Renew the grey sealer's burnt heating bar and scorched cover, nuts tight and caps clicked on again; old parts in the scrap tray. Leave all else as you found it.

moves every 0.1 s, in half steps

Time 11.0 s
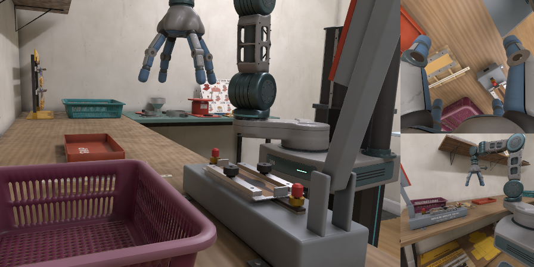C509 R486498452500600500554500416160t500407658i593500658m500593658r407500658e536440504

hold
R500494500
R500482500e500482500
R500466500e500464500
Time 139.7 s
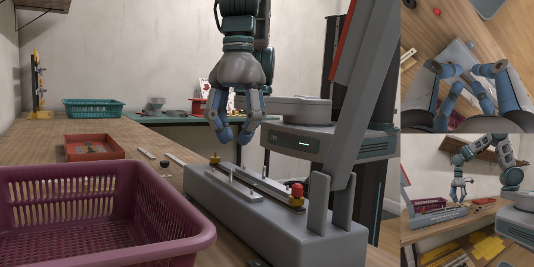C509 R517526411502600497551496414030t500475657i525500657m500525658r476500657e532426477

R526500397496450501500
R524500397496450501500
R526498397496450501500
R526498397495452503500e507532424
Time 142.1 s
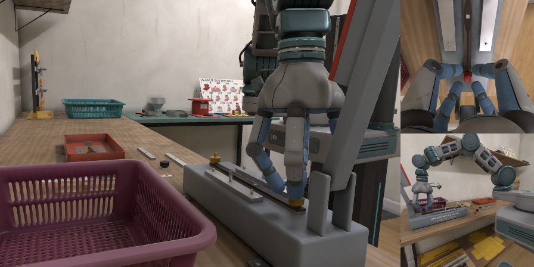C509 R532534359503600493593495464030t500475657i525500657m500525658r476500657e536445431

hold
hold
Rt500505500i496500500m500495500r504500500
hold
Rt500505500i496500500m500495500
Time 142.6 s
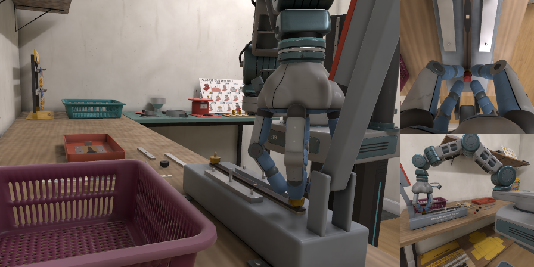C509 R532533359503600493593495464022t500480657i522500657m500521658r479500657e536445431

Rt500505500i495500500m500495500r504500500
Rt500505500m500495500r504500500
Rt500505500i495500500m500495500r504500500
Rt500505500i495500500m500495500r504500500
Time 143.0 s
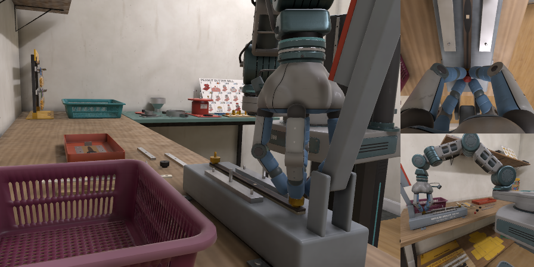C509 R532533359503600493593495464013t500484658i518500657m500517658r482500657e536445431

Rt500500499i495500500m500499500r504500500
Rt500499499i495500500r504500500
Rt500507497i493500496m500490495r507500496
Rt500517492i478500486m500475485r522500487
Rt500525485i466500474m500463474r534500475
Rt500526482i463500471m500461469r537500471
Rt500526483i464500472m500461470r536500472
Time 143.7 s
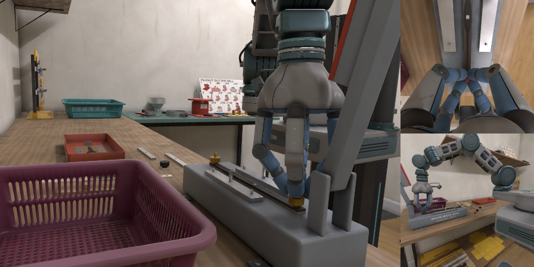C509 R532533359503600493593495464007t500488656i513500656m500514657r486500657e536445431

hold
Rt500525484i465500473
R500496498
R500490498
R500482500
R500476500
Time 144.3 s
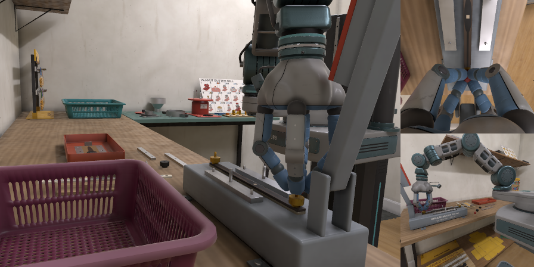C509 R532531359503600493593495464007t500488656i513500656m500514657r486500656e536444432

R499476504
R497484506
R497488506
hold
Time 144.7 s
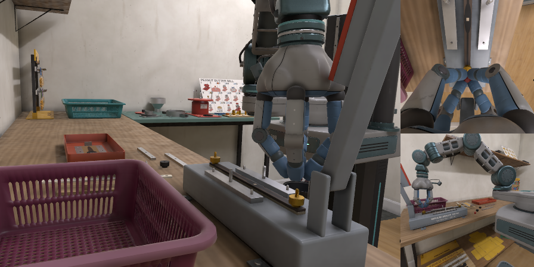C509 R532528360503600493593495464007t500488656i513500656m500514657r486500656e536443433

hold
hold
R492494523t500522486i470501479m500465475r531501478
R481490545502502500500t500520488i473501482m500469478r527501481
R466488569502512500500t500518490i476501485m500471481r525501484
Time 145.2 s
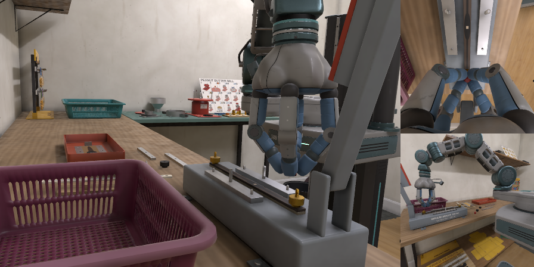C509 R530527365503600494593495464008t500487656i513500657m500514657r486500657e535440437

R457492583502524500500t500517490i478501486m500473482r523501485
R451494594502534500500t500516491i479501487m500474484r522501487
R449498596502540498500i480501488m500475485r521501488
R449500596502542498500t500515492i481501489m500476485r520501488
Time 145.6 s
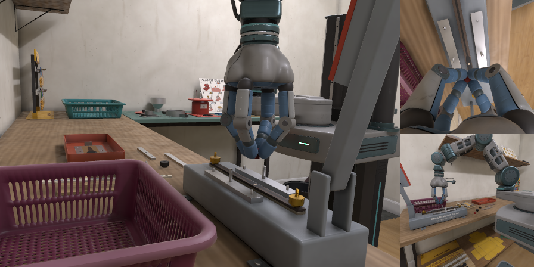C509 R520526384501600494582495443008t500487657i513500657m500514658r486500657e531433453

R449500596504542499500i481501489m500476486r520501488
R451500596504542499500i482501489r520501488
R449500594502542498500i482501489m500477486r519501488
R449500594502542500500t500514492i482501489r519501488
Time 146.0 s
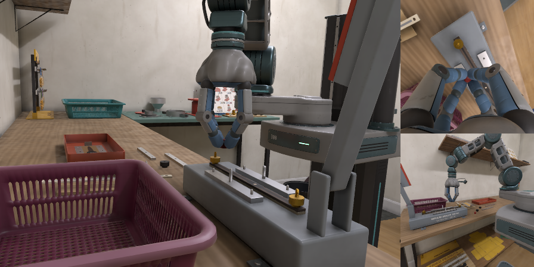C509 R509526405500600495560496420008t500487657i514500657m500515658r486500657e528428469

R449500596502542500500i482502490r519501489
R449500594502542500500i482502490r519502489e493494568
R449500594502542498500i482502490r519502489
R449500596502542498500i482502489r518502489
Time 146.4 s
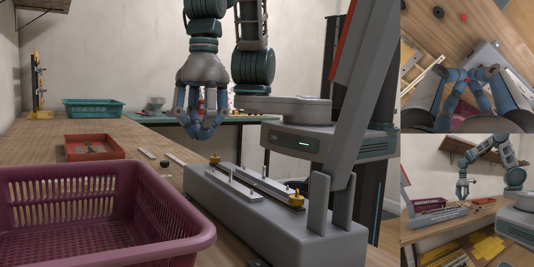C509 R498526425499600496531496405008t500487657i514500657m500515658r486500657e527426484

R449502594502542500500i482502489r518502489
R449506594502542500500i482502490r518502489
R452514593502542500500i483502490r518502489
R458538581502542500500i483502490r518502489
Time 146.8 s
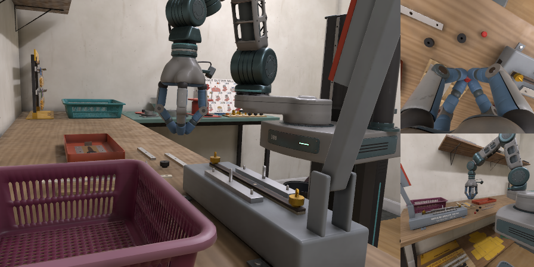C509 R487528446498600497500497400008t500487657i514500657m500515658r486500657e527425495

R465562567502542500500i483502490r518502489
R476584542500542500500i483502490r518502489
R488592520500538502500i483502490r518502490
R497578506502526502500i483502490r518502490
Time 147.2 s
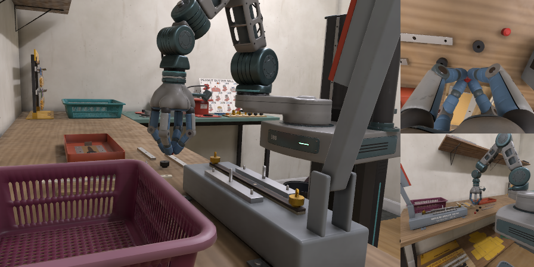C509 R481544456498600498470497405008t500487657i514500657m500515658r486500656e520428493

R500556500500514502500i483502490r518502490
R502536500i483502490r518502489
R502522500t500515492i483502490r518502489
R500510498i483502491r518502490
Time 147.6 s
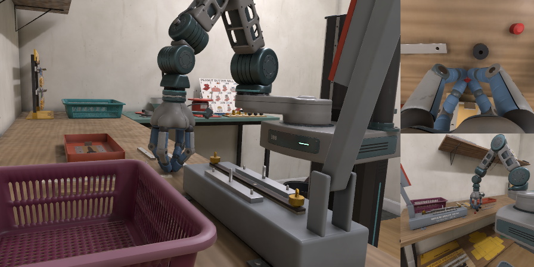C509 R481554456497600498464497407008t500487657i514500657m500515658r486500656e515431488

R500504498i483502490r518502490
Ri483502490r518502490
Ri483503490r518503490
Rt500511494i487502493m500482490r514502493
Rt500504498i496501498m500494497r505501498
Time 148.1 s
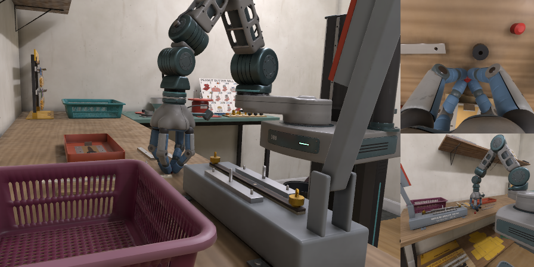C509 R481554456497600498464497407008t500487657i514500657m500515658r485500657e515432488

Rt500499500i501500500m500501500r499500500
Rt500497500i503500500m500503500r497500500
Rt500495500i505500500m500505500r495500500
Rt500490500i509500500m500509499r491500500
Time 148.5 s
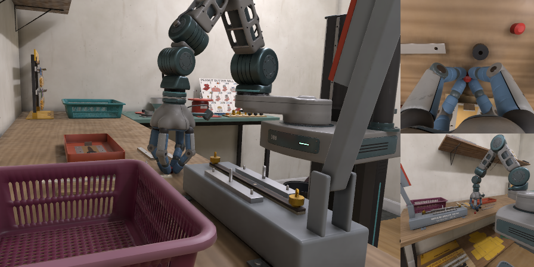C509 R481554456497600498464497407015t500484657i517500657m500518658r482500657e515432488

Rt500492500m500507499r494500500
Ri505500500
R500498500m500501500
R500486500
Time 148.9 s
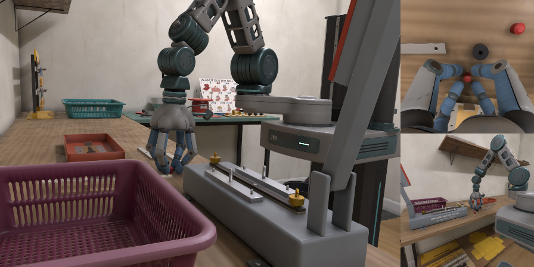C509 R481554456497600498464497407029t500476657i524500657m500524657r476500657e515432488

R500474500
R500470500
R500474500
R500484500
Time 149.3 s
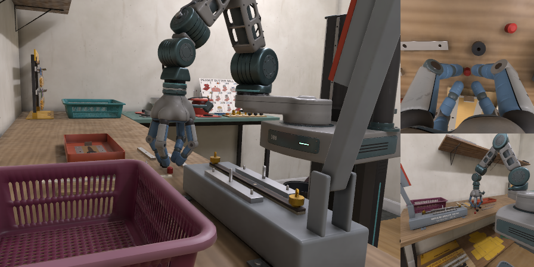C509 R481548456497600498464497407029t500476657i524500657m500524657r476500657e518429491

hold
hold
hold
R500476500502484500500t500487500i513500500m500513500r487500500
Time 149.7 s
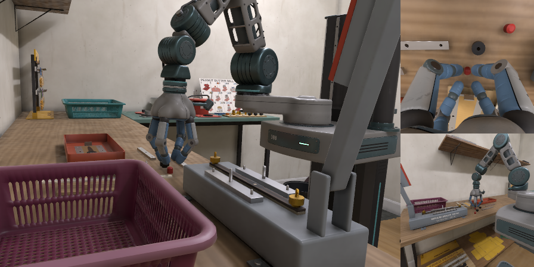C509 R482547456497600498465497406030t500475657i524500657m500525657r476500657e518429491

R501450496502468500500t500476500i525500500m500525500r475500500
R505426485502452502500t500466500i535500500m500534500r465500500
R510418469502438502500t500463500i538500500m500538500r461500500
R517428442504432503500t500464500i539500500m500539500r460500500
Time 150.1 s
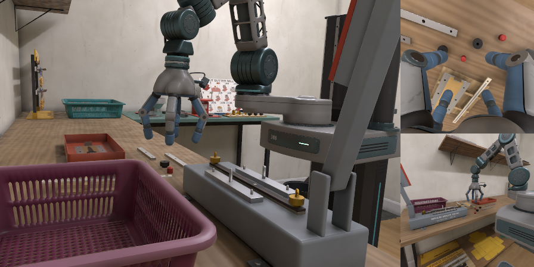C509 R483531451496600498504498400109t500434658i563500658m500562658r437500658e525425496

R524450417504430503500t500474500i532500499m500532499r468500499
R529474402504430503500t500483500i520500499m500520499
R530490398504430503500r491500499
R530498396504430503500
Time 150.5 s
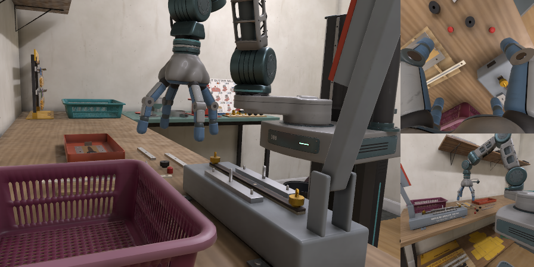C509 R489526430495600498554501416157t500412658i588500657m500588658r412500657e526426487

R532500396504430503500
R532500398502430502500e496520434
R530500398502430502500e497524432
R530500398504430503500
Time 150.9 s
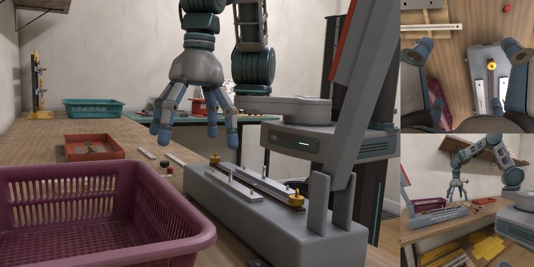C509 R496526408494600498589504455158t500411658i589500657m500589657r411500657e525430472

R532500396503430505500
R532500396503430505500
R530500398501432504500
R530500398501432504500
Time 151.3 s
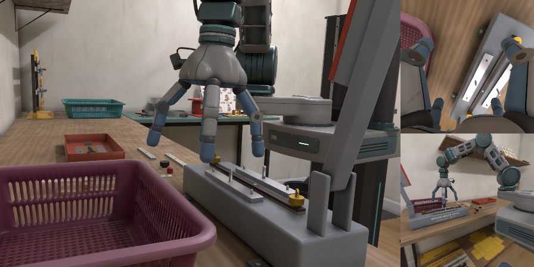C509 R502526386493600497600507506158t500411658i589500657m500589658r411500657e527435454

R531500400503434505500
R532500410503448505500
R534500421502466502500
R536498432500484502500
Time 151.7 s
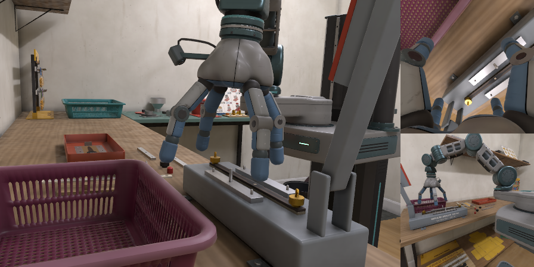C509 R509526367492600497591508540158t500411658i589500657m500589658r411500657e531442438

R537498436
R539500436
R538502440
R532508451
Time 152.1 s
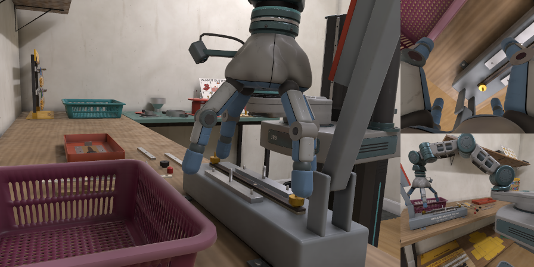C509 R518526353492600497591509540158t500411658i589500657m500589658r411500657e536447426

R521512465
R510508481
hold
hold
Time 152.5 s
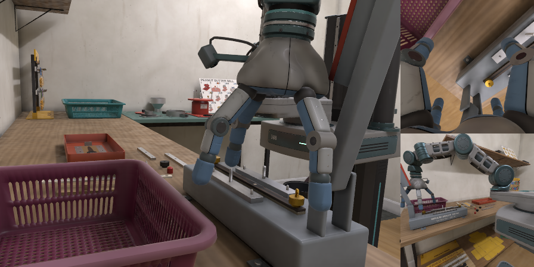C509 R520528350492600497591509540158t500411658i589500657m500589658r411500657e539450421

hold
R500518502e495510503
R500534502e494516501
R500536500e496514499
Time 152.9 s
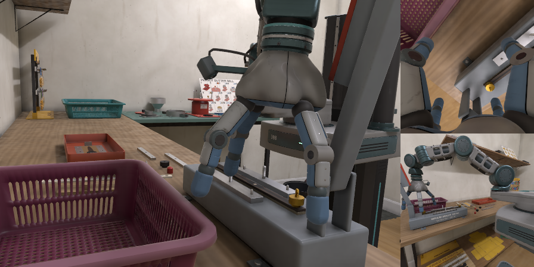C509 R520531350492600497591509540158t500412658i589500657m500589658r411500657e538452422

R502528500
R502516500
hold
hold
hold
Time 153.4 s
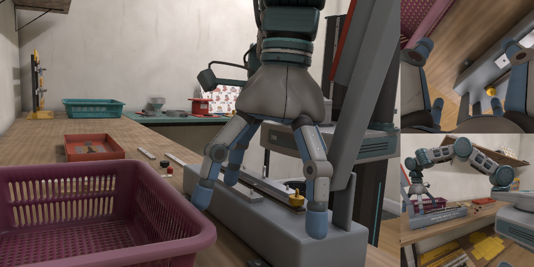C509 R520535350492600497591509540158t500412658i589500657m500589658r411500657e537453421

R499500494
R496500487
R483500482
R470500486
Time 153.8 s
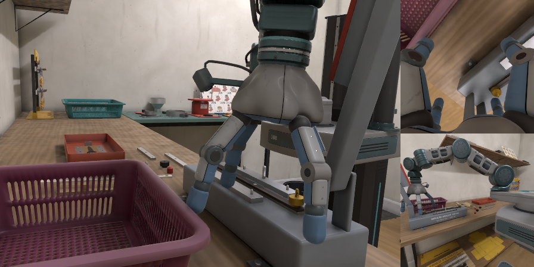C509 R517535347492600497591509540157t500412658i589500657m500589658r411500657e537455419

R469500500t500500499
R479500516
R481498527
R477500534m500497501
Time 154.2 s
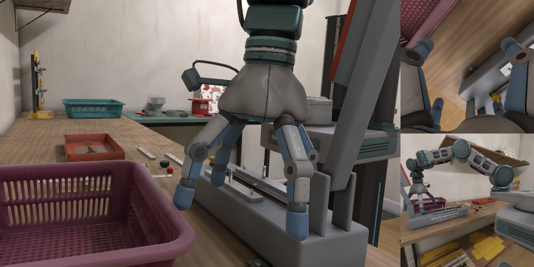C509 R514535350492600496592509539160t500412657i589500657m500597654r411500657e535454420

R475500536m500492503
R482500531m500487504
R512500521m500486505
R541500508500498500500t500499500
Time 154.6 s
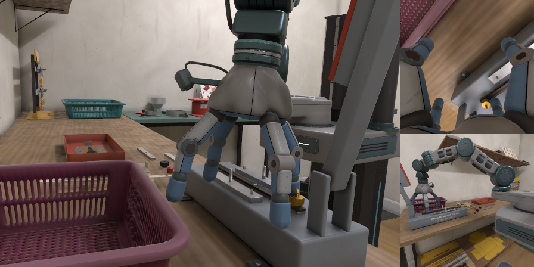C509 R513535356492600496591509539155t500412657i589500657m500586658r411500657e533451425

R548500475m500499500
R530500449m500503499
R501502453
R476500475
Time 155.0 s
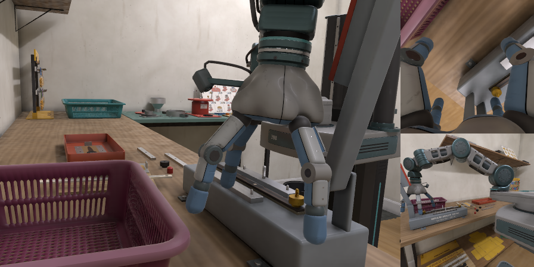C509 R518535347492600497591509540157t500411657i589500657m500587658r411500657e537454419

R469498502
R477500516
R481500527
R477500534
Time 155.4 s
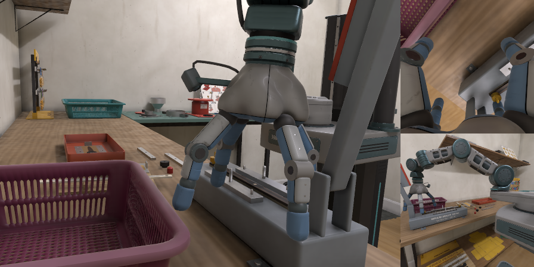C509 R515535349492600496592509539160t500411657i589500657m500595655r411500657e535454420

R475500536m500492503e482492529
R482500531m500488505
R510500522m500486505
R541500508
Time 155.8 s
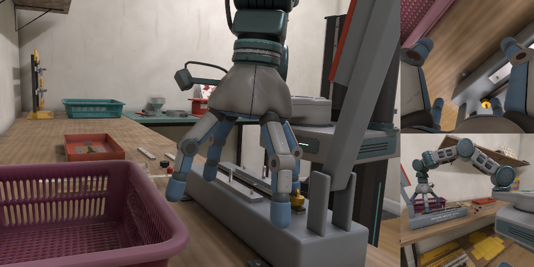C509 R513535356492600496591509540156t500411657i589500657m500587658r411500657e533451426

R547500476m500499500
R530500449m500503499
R501502453
R478500475
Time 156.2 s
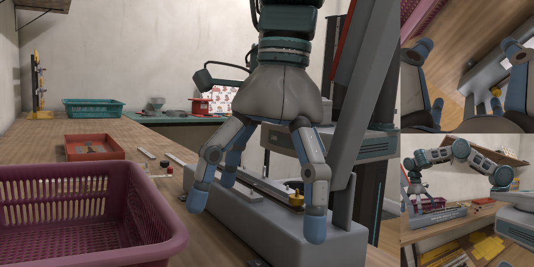C509 R518535348492600497591509540157t500411657i589500657m500587658r411500657e537454419

R469498500
R475500515
R481502527
R477500534
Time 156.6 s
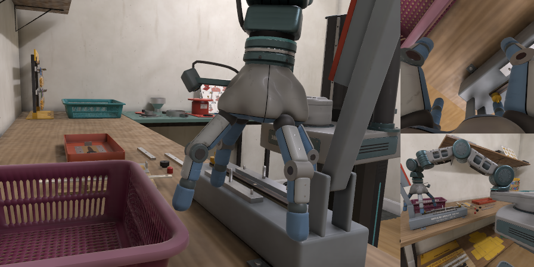C509 R514535350492600496592509539160t500411657i589500657m500597654r411500657e535454420

R475500536m500492503
R484500531m500487505
R512500521m500485505
R541500508
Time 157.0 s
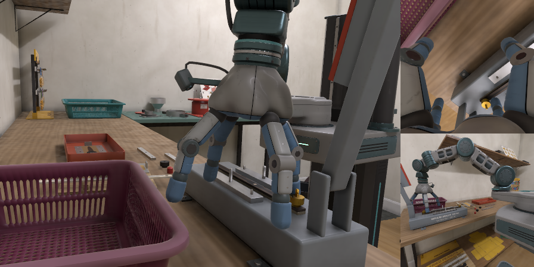C509 R514535356492600496591509540155t500411657i589500657m500586658r411500657e533451425

R545500476m500499500
R530500449m500503499
R501502451m500504499
R478500475
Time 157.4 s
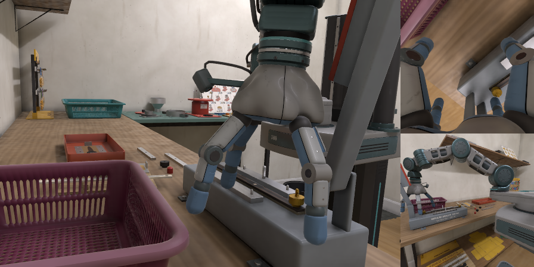C509 R518535348492600497591509540156t500411657i589500657m500587658r411500657e537454419

R469498502
R477500516
R481500527
R477500534e483490527
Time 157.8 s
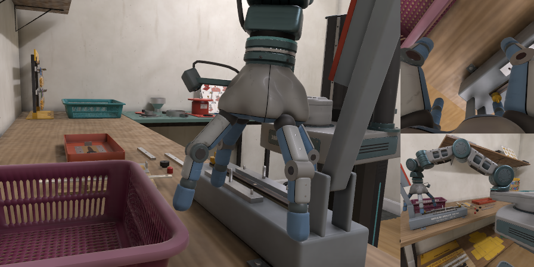C509 R514535350492600496592509539160t500411657i589500657m500596654r411500657e535454420

R475500536m500493503e482490529
R482502531m500488505e487488526
R510500520m500486505e502486523
R538500513m500489503
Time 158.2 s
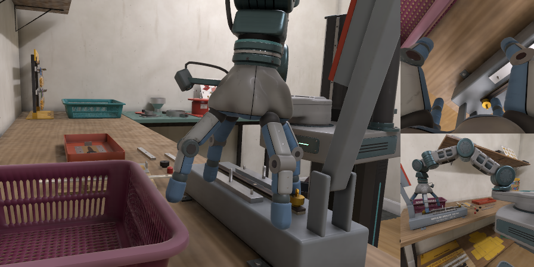C509 R513535356492600496591509540156t500411657i589500657m500587658r411500657e533451425

R535500507m500499500
Rm500503499
R500500500
hold
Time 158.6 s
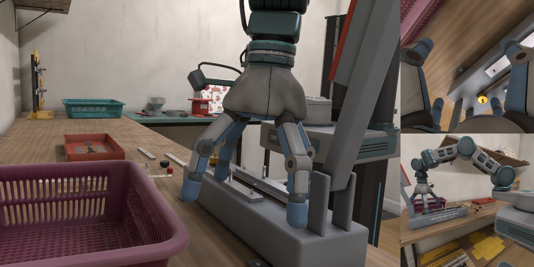C509 R517535356492600496591509540157t500411657i589500657m500587658r411500657e535450426

hold
hold
R512500472
R519500445
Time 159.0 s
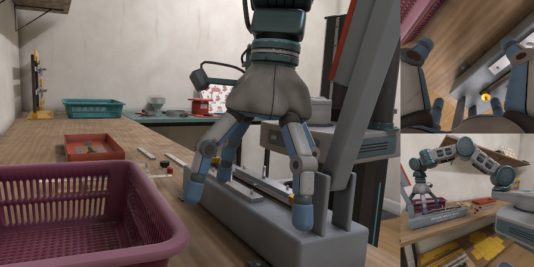C509 R518535352492600496591509540157t500411657i589500657m500588657r411500657e536451424

R504502450
R476500475
R467498502
R477500516
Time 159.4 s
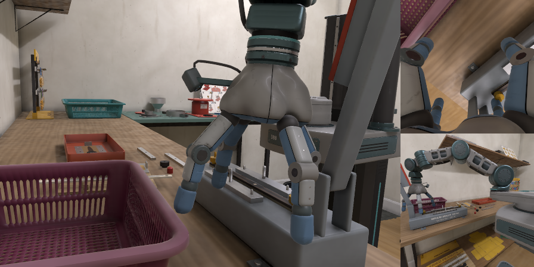C509 R515535347492600496591509540159t500411657i589500657m500590657r411500657e536455418

R483500525
R477500534
R474500538m500493503
R484500531m500488505
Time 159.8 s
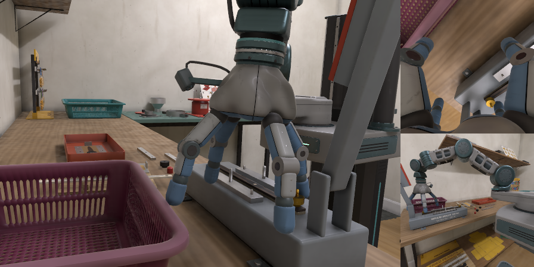C509 R512535353492600497592509539160t500411657i589500657m500598654r411500657e534452423

R512500521m500486505
R541500508m500489503
R547498476m500499500
R530500449m500503499
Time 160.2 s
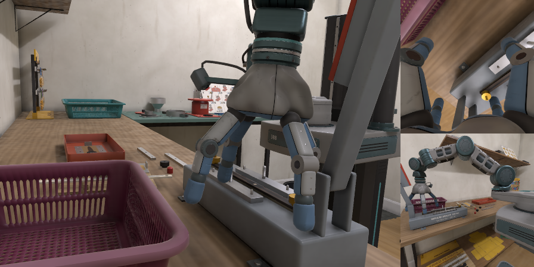C509 R518535352492600496591509540154t500411657i589500657m500585658r411500657e536451424

R501502451
R476500475
R469498502
R477500516
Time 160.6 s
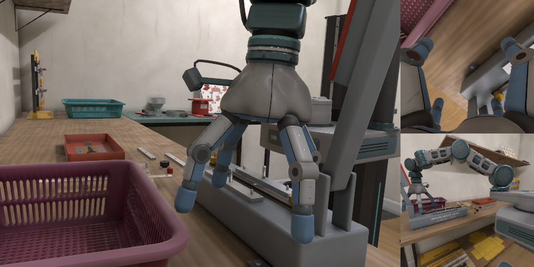C509 R515535347492600496591509540159t500411657i589500657m500590657r411500657e536455418

R481500525
R477500534
R474500538m500494502e480494529
R481502533m500488504e484492528
